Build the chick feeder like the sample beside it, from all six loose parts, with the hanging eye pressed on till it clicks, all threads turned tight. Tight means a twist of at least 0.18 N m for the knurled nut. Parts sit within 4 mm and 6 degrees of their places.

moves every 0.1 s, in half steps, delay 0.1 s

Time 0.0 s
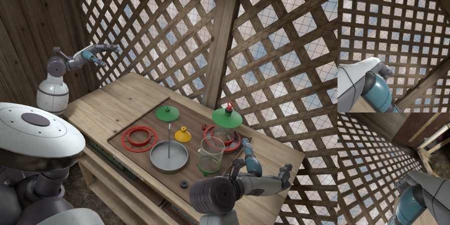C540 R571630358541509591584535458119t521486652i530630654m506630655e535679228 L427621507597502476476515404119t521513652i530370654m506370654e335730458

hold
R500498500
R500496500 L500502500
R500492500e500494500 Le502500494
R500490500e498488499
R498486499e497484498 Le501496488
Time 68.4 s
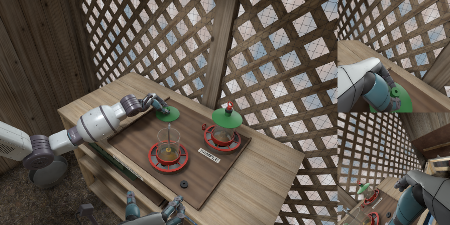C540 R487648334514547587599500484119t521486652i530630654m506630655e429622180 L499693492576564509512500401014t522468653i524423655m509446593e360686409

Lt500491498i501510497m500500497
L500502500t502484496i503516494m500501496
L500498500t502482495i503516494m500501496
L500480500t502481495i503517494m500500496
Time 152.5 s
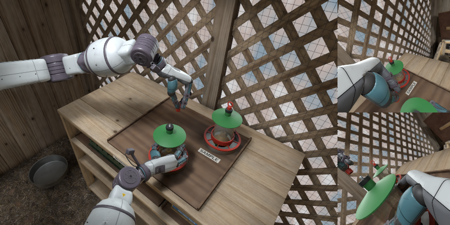C540 R500678409516530594599500483091t522503653i530617657m506612655e435667254 L509630422507598481405501470000t521454653i534437655m508439654e379617468

L461520453499518502500
L476536472497512500500
L490538487497506500500
L497526498
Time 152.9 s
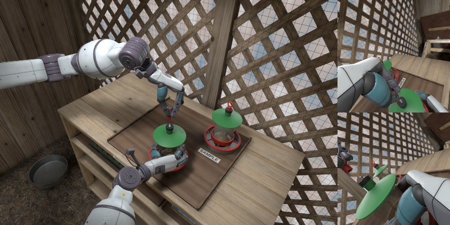C540 R500678409516530594599500483091t522503653i530617657m506612655e435667254 L502634414505598480402501480000t521454653i534437655m508439654e375619469

hold
hold
hold
L501500498502500497500
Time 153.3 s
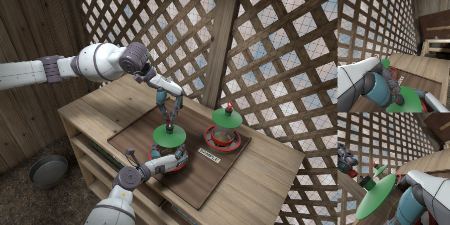C540 R500678409516530594599500483091t522503653i530617657m506612655e435667254 L502637414504598480402500481000t521454653i534437655m508439654e374621469

L501502496506502492500
L502504494507502490500
L502504494507500490500
L502502494507500490500t503488496m500502498
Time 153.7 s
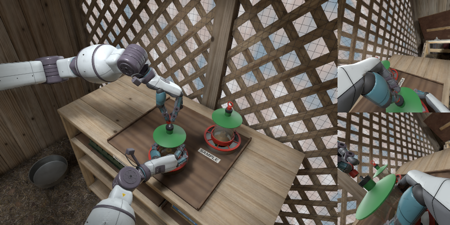C540 R500678409516530594599500483091t522503653i530617657m506612655e435667254 L502637413508598483402505482000t521454653i534437655m508439654e373621469

L501502496507500490500
L501502498505500494500
hold
hold
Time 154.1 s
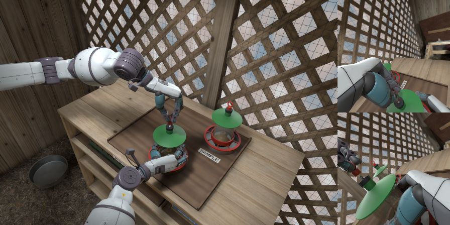C540 R500678409516530594599500483091t522503653i530617657m506612655e435667254 L503638412514598487402512482000t521453653i534437655m509438654e372622469

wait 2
L499502502
L498506503
L499508502
L500510500
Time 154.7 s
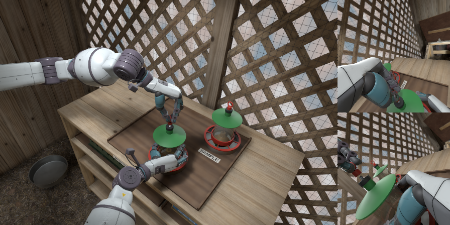C540 R500678409516530594599500483091t522503653i530617657m506612655e435667254 L502638412514598487402512482000t521453653i534437655m509438654e372622469

L500512500
L500512500
L499512502t504489497i497509497m500503499
L500510500
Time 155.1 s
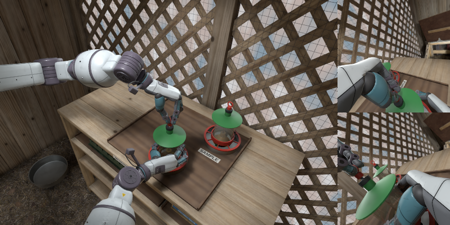C540 R500678409516530594599500483091t522503653i530617657m506612655e435667254 L502640413514598487402512482000t521453653i534437655m509438654e371623469

hold
R500500500500500500500 L500500500
hold
hold
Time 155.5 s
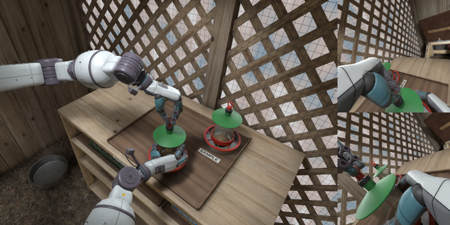C540 R500678409516530594599500483091t522503653i530617657m506612655e435667254 L502641412514598487402512482000t521454653i534437655m509438654e371623469

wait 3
L500506500
L500510500
L500514500
L502518501
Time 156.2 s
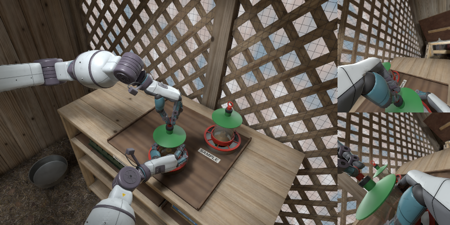C540 R500678409516530594599500483091t521503653i530617657m506612655e435667254 L502641412514598487402512482000t521454653i534438655m509438654e371623469

L502524501
L502528501
L502532501t501489497i498506498m499504498
L502534501
